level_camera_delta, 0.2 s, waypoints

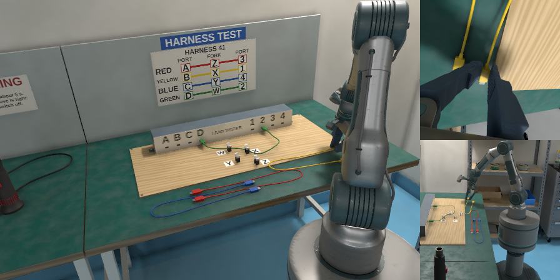R 443 638 1091, -6 96 26, -21 -27 94, 16. Base. Camera 679, -3 47 88, 100 7 0

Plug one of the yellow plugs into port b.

R496496508500482500496 B500500500
